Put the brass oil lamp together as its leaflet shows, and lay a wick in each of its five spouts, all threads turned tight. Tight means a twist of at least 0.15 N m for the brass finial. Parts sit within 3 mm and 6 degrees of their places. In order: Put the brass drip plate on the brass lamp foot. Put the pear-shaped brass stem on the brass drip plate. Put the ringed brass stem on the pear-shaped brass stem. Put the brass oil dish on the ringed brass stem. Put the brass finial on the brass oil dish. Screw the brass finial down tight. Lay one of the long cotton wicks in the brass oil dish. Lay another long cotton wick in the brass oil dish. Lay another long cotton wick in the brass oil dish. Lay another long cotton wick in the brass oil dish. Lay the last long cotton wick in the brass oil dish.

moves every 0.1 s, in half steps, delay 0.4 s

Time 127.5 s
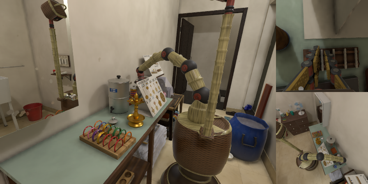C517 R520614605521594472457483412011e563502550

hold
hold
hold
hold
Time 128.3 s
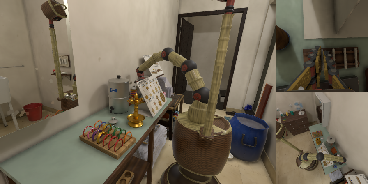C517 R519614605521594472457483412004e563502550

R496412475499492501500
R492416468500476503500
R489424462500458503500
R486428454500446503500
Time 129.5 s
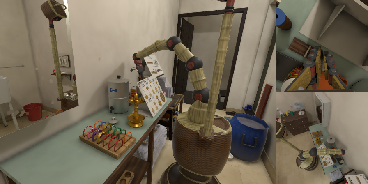C517 R514575587528595490521483404004e570479523

R484428438500438506500
R481436433500438506500
R478446427500438506500
R478458421500438506500
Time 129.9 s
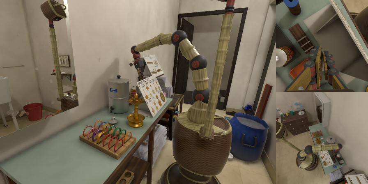C517 R510560576526596502561485423004e576471510

R476468417499440504500
R475480413499440504500
R473490412500438506500
R473496412499438507500
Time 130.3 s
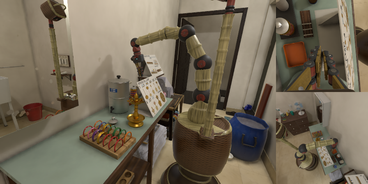C517 R506548562519597514590489458004e585466499

R476498412499438507500
R475498413497438506500
R475498413497438506500
R473498412497440506500
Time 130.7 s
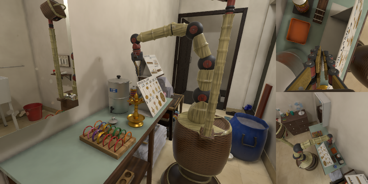C517 R500544543508597521600491501004e593463490

R475498410499440507500
R475500410499438507500
R476504412499438507500
R475508413497438506500
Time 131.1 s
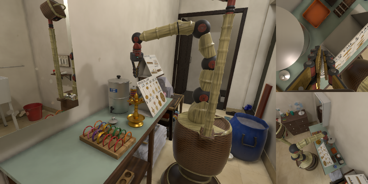C517 R494545525495598521590495544004e600462486

R473508412497438506500
R473510412499438507500
R476512412499438507500
R478512413499438507500
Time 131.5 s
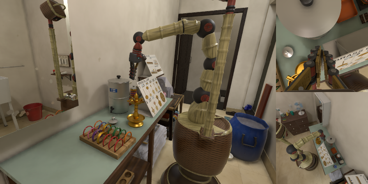C517 R489546506482597517562498578004e604461483

R476512417499440504500
R480514428499450504500
R484512444499460504500
R493508463497474503500
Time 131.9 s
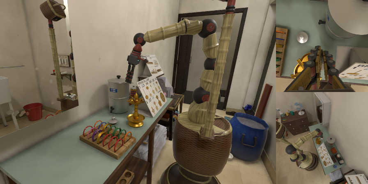C517 R483548487473596507522499598004e604462482

R498508479497484503500
R502530477
R509554470
R519562480500500500500
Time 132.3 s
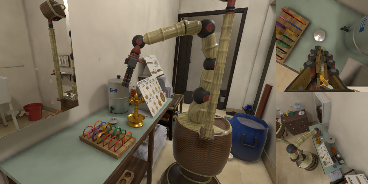C517 R478552472470595497487499599004e602462482

R528556496
R530538506
R524526506
R514510502
